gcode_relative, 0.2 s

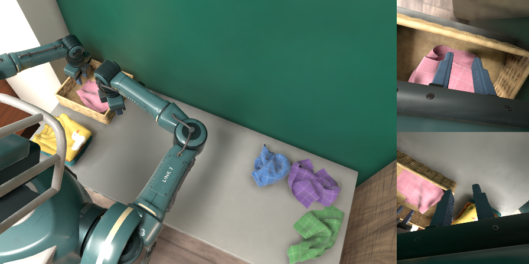R 458 53 968, 8 9 -99, -75 -65 -12, 31. L 586 318 836, 4 15 -99, 100 0 4, 31. Base. Camera -14 -397 1911, 46 15 -88, 39 -92 5

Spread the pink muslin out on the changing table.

T2 G91 G1 X3.7 Y-1.5 Z4.1 A-0.6 B0.0 C0.0 S40.4
